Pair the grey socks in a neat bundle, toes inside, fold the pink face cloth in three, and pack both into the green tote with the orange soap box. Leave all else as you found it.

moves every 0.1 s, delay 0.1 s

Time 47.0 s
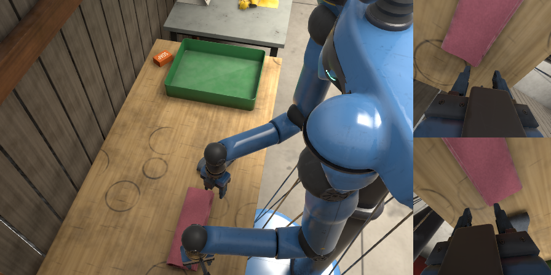C554 R505793399501600495425504566053e577729434 L490792334503600503596496527053e568728328

R478500505495552497500 L478500504503448495500
R479499506496550497500 L479499504502450496500
R484499505497541498500 L483499504502459497500
R488499503498530499500 L488500503502471498500
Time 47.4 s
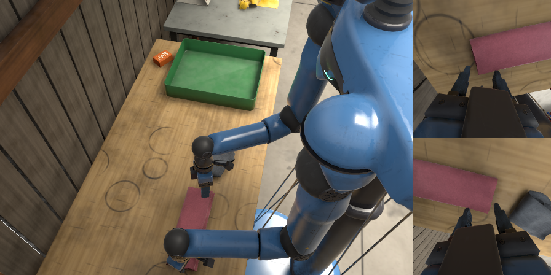C554 R495792401500599488494512599053e571729432 L480792336504599511548488587053e558729329

R494500501499516500500 L493500501501485499500
L498500500500495499500
R500500500500500500500
hold
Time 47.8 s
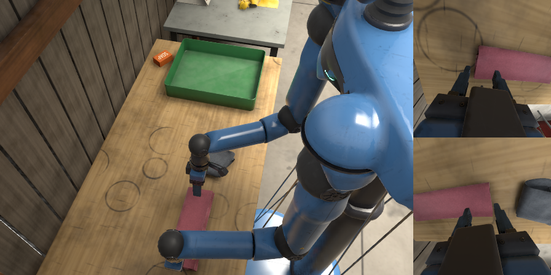C554 R491792402497599487522514597053e570729432 L477792337503599514521486597053e554729329

L501500500
R501505502 L501505500
R501511503 L500511500
R502518504 L500518500
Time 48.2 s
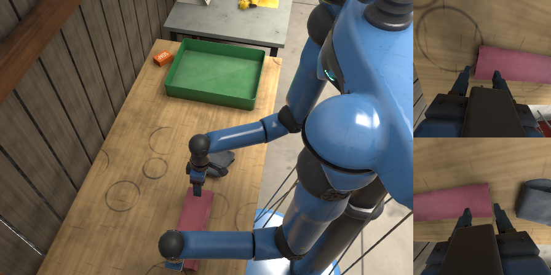C554 R492795402497599487522514597053e570729432 L477795337504599513522486597053e554729329

R502522505 L500523500
R501523504 L500522500
R500519502 L500518500
R500513500 L500513500
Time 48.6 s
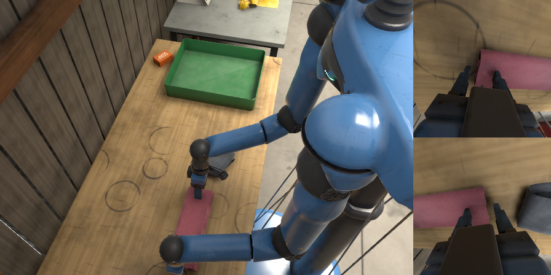C554 R492804404497599487522514597053e569729432 L477804337504599513522486597053e553729329

R500508500500500500490 L500508500500500501490
R500504499 L501504501
R500503498500500500479 L501503503500500500479
R500504497 L501504503
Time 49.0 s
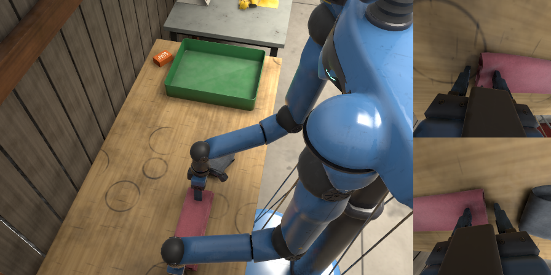C554 R492806404497599486522514597053e569729432 L477806337503599514522486597053e553729329

R500504497500500500473 L501504503500500500468
R500505498 L501504503499500500500
R501506497501500499490 L501505503498500500490
R501506496502500499490 L501505503499500500490
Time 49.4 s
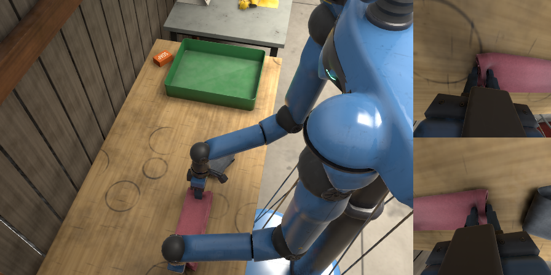C554 R491806402496599485522516596017e568729432 L477806339503599514522485596021e553729329

R501506497502500498492 L502506504499500499490
R500507496501500498493 L502506504499500499492
R500507495501500499494 L502506505499500499492
R500507494501500499495 L502507506499500499493
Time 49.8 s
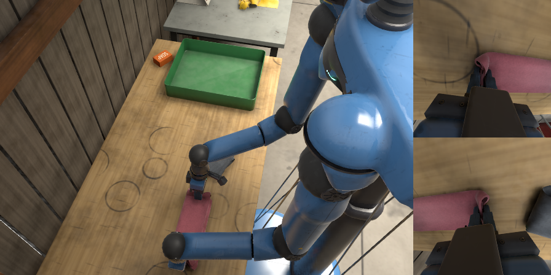C554 R491805400496599486522515597009e567729431 L478806341503599514522486596014e553729329

R501507494 L503507507500500500493
R501507496500500499500 L502507505500500500493
hold
hold
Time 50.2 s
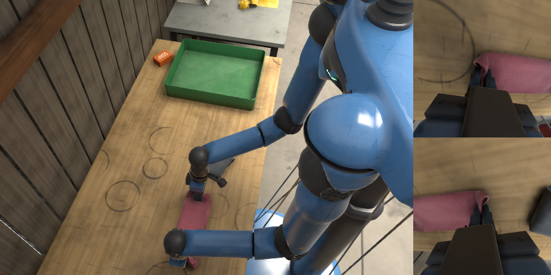C554 R491805398496599486522514597009e566728431 L478806342502599513522487597013e554729329

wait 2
R501500499502500499500 L501499501498500499500
R501491500504500498500 L501490500496500500500
R501480501507500497500 L500479499494500501500
R501470501508500498500 L501470499493500501500
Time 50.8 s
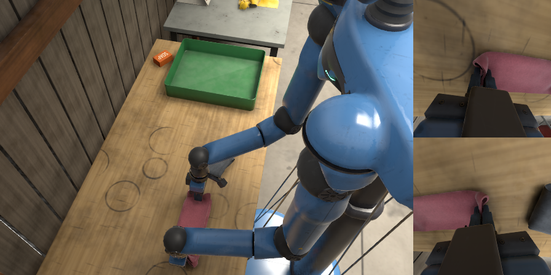C554 R491803398498600490522510597008e566729430 L478802342502600509522491597013e556729329

R502472501507501498500 L502472499493500501500
R502480501505501498500 L501480499495500501500
R500490501 L499490500
R499497501501500500500 L499497500499500500500
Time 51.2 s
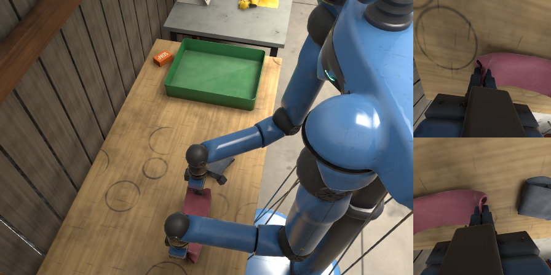C554 R491792399500600499522501597008e565728429 L478792342500600500522500598013e557729328

hold
hold
hold
hold
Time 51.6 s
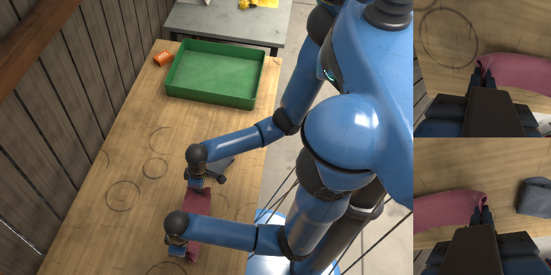C554 R491792399500600500522500597008e565728429 L478792342500600500522500598013e557729328

R501500500
R501500500
L500501499
hold
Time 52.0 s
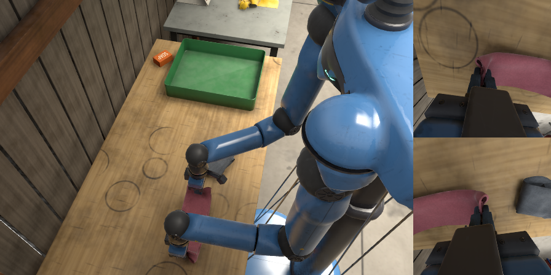C554 R491792399500600500522500597008e565728429 L478792342500600500522500598013e557729328

hold
hold
R500489501 L500488501
R500477504 L500476504
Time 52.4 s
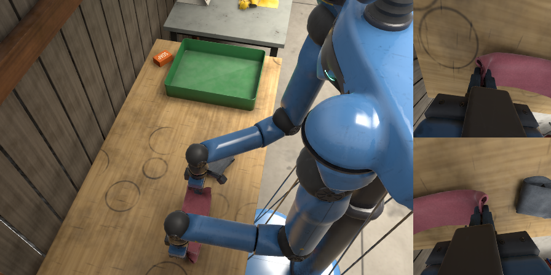C554 R491790399500600500522500597008e565728429 L478790342500600500522500598013e557729328

R497469515 L497469515
R494466527 L493466528
R490474538501500501500 L489474539501500501500
R488485546 L488485546501500502500
